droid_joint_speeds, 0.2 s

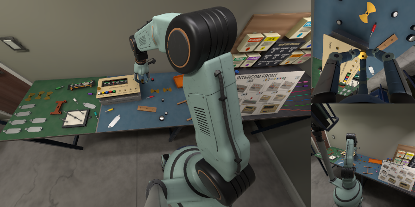R joints -25 35 83 1 55 -157, 525 251 187, 2 6 -100, -100 -1 -2, 18, tips 0 -18 146, 14 8 146, -15 8 146. Torso joints 318. Base. Head -5 60. Camera 35 204 713, 50 -4 -87, -9 -100 0

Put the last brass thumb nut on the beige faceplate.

[-0.14, 0.47, -0.73, -0.02, 0.29, -0.11, 0.98, 0.000, 0.013, -0.008, -0.013, -0.008, -0.010, 0.013, -0.010, -0.009, 0.000, 0.000, 0.000, 0.00, 0.00, 0.00]
